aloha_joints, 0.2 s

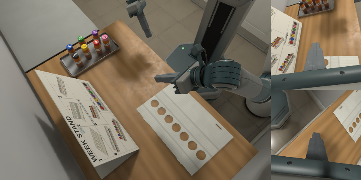R joints 57 58 -54 132 -90 73 -53, 470 -158 133, 8 56 -83, 85 40 35, 0. L joints 56 24 -30 97 -99 90 -45, 670 52 207, 13 -72 -68, -97 3 -22, 0. Torso joints 664. Base. Camera 981 245 835, -31 -33 -89, -65 76 -5
[0.976, 0.416, -0.528, 1.686, -1.730, 1.578, -0.790, 0.00, 0.992, 1.008, -0.941, 2.300, -1.570, 1.280, -0.924, 0.00, 0.664, 0.000, 0.000, 0.000]

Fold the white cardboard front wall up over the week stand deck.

[1.056, 0.362, -0.614, 1.526, -1.765, 1.649, -0.863, 0.00, 0.917, 0.946, -0.944, 2.300, -1.724, 1.162, -0.690, 0.00, 0.664, 0.000, 0.000, 0.000]
